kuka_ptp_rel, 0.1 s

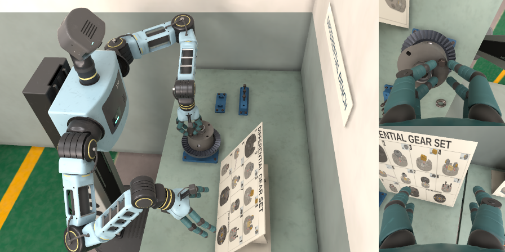R joints 1 44 25 133 -121 90 -86, 469 -340 260, 69 19 -70, 27 -96 0, 112, tips 18 -66 131, 19 65 131, -19 65 132, -19 -66 131. L joints 96 36 -102 123 -91 80 -79, 355 78 141, 0 0 -100, -97 -25 0, 19, tips 19 18 131, 19 -17 131, -19 -15 130, -19 17 131. Torso joints 726. Base. Camera 576 -836 1223, -16 64 -75, 99 14 -8

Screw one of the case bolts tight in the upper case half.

R: PTP_REL {A1 -0.17, A2 -0.10, A3 0.11, A4 0.08, A5 -0.03, A6 -0.04, A7 -0.07}
R: GRIP(111.2)
L: PTP_REL {A1 0.27, A2 -0.35, A3 0.07, A4 0.32, A5 0.21, A6 0.03, A7 9.62}
L: GRIP(19.0)
L: SET_middle({middle_x 0.0, middle_y -1.1, middle_z 0.9})
